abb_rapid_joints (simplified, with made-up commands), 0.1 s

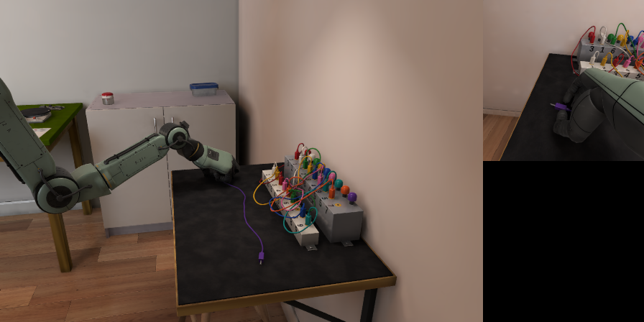R joints -21 13 96 -4 -63 49, 668 261 2, 15 48 -86, 96 -29 0, 10, tips 23 36 129, 23 77 130, 8 53 89, -14 49 80. Torso joints 538. Base. Camera 443 -872 529, 24 90 -38, 97 -25 0
MoveAbsJ [-21.5,13.2,96.4,-3.8,-63.4,48.8], v10, fine, tool0;
g_MoveTo 9.7;
Set_thumb [22.5,36.1,128.5];
Set_index [23.4,77.0,130.3];
Set_middle [8.2,52.7,89.0];
Set_ring [-13.6,48.5,80.0];
Set_torso [537.6];
Set_base [0.0,0.0,0.0];

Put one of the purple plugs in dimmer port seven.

MoveAbsJ [-21.5,13.1,95.7,-3.8,-62.5,49.0], v40, fine, tool0;
g_MoveTo 9.6;
Set_thumb [22.5,35.9,128.6];
Set_index [23.3,77.2,130.3];
Set_middle [8.2,52.8,89.2];
